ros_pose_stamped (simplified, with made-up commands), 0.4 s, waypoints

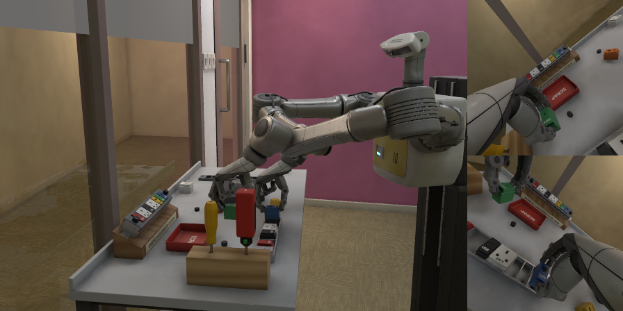R 541 72 872, -7 2 -100, 93 -35 -7, 40, tips 14 22 134, 26 78 135, 7 79 135, -11 47 60. L 685 212 929, 0 -1 -100, -92 39 0, 40, tips 14 -22 134, 26 -78 136, 7 -78 135, -12 -47 60. Base. Camera 879 1396 1325, -16 -96 -21, -99 17 -2
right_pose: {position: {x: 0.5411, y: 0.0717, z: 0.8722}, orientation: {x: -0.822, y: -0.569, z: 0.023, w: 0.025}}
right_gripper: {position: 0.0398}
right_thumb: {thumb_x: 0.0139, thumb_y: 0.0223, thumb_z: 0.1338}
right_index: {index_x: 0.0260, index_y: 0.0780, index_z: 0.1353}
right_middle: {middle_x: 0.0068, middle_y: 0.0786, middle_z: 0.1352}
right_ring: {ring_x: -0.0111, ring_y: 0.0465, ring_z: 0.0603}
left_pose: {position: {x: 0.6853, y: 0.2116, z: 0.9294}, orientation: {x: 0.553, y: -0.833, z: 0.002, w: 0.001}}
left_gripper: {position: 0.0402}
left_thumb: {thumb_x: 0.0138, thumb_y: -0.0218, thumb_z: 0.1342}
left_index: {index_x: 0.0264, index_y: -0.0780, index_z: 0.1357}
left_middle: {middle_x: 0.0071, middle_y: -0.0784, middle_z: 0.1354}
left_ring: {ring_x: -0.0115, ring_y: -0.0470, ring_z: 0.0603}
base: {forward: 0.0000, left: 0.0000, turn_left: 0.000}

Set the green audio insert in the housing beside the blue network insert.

right_pose: {position: {x: 0.5404, y: 0.0688, z: 0.8633}, orientation: {x: -0.822, y: -0.568, z: 0.023, w: 0.025}}
right_gripper: {position: 0.0250}
right_thumb: {thumb_x: 0.0139, thumb_y: 0.0403, thumb_z: 0.1298}
right_index: {index_x: 0.0251, index_y: 0.0693, index_z: 0.1336}
right_middle: {middle_x: 0.0060, middle_y: 0.0703, middle_z: 0.1329}
right_ring: {ring_x: -0.0110, ring_y: 0.0454, ring_z: 0.0616}
left_pose: {position: {x: 0.6848, y: 0.2123, z: 0.9298}, orientation: {x: 0.558, y: -0.830, z: 0.003, w: 0.002}}
left_gripper: {position: 0.0249}
left_thumb: {thumb_x: 0.0108, thumb_y: -0.0359, thumb_z: 0.1313}
left_index: {index_x: 0.0255, index_y: -0.0711, index_z: 0.1346}
left_middle: {middle_x: 0.0067, middle_y: -0.0713, middle_z: 0.1334}
left_ring: {ring_x: -0.0116, ring_y: -0.0470, ring_z: 0.0603}
base: {forward: -0.0001, left: 0.0001, turn_left: 0.001}
